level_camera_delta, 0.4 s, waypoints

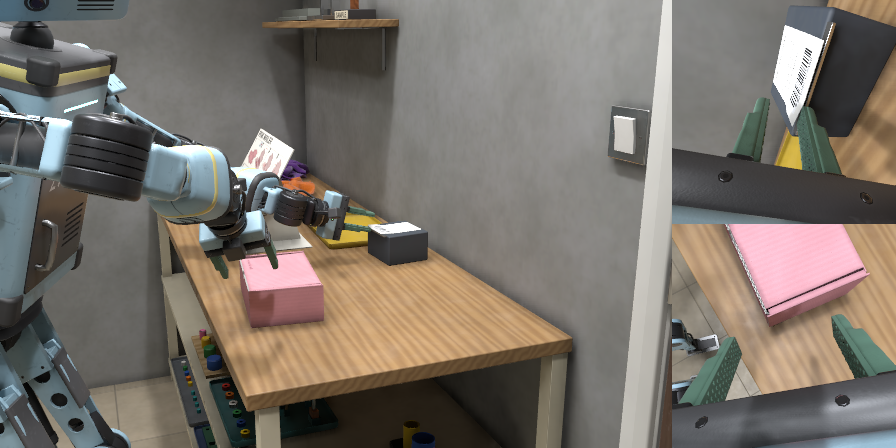R -168 430 1273, 17 81 56, 98 -19 -2, 84. L 70 477 1747, 89 27 38, -25 96 -11, 28. Base. Camera 572, 0 27 96, 100 2 0

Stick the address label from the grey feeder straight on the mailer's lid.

R500500500500500500500 L501496503 B500500500
